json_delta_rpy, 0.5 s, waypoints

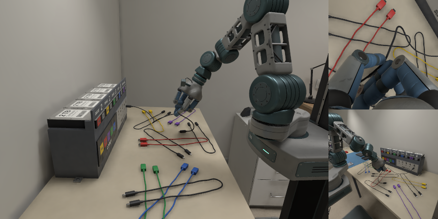R 438 -189 123, 50 -1 -87, -2 -100 0, 0, tips 0 -7 156, -23 0 96, 0 11 156, 16 0 126. Base. Camera 574 665 434, -9 -94 -33, -100 8 3

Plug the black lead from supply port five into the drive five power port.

{"arm": {"position": {"x": -1.5, "y": 43.3, "z": -47.4}, "rotation": {"roll": 0.0, "pitch": -0.1, "yaw": 6.8}, "thumb": {"thumb_x": 0.0, "thumb_y": 16.2, "thumb_z": -10.0}, "index": {"index_x": -0.8, "index_y": 0.0, "index_z": 1.4}, "middle": {"middle_x": 0.0, "middle_y": -20.6, "middle_z": -13.2}, "ring": {"ring_x": 4.5, "ring_y": 0.0, "ring_z": -5.3}}}
